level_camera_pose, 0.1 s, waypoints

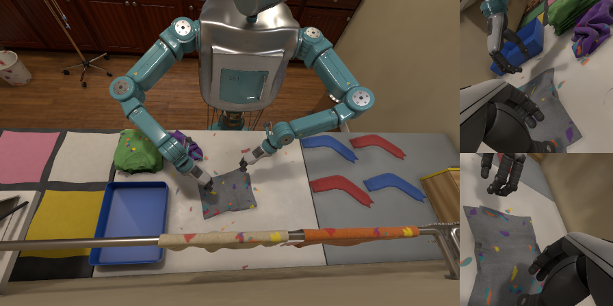R -43 817 270, 0 100 0, 84 0 -55, 32, tips 15 23 124, 21 70 125, 4 70 125. L 154 816 359, 0 100 0, 85 0 53, 32, tips 15 -24 124, 21 -70 125, 4 -70 125. Base. Camera 905, 8 89 45, 100 -9 0
R489704318500600500584500445032t500500500i500500500m500500500 L539704340500600500585500553032t500500500i500500500m500500500 B500500500

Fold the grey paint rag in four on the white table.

R489705318500600500583500444031t500501500i500499500m500499500 L538705340500600500583500556031t500499500i500501500m500501500 B500501500
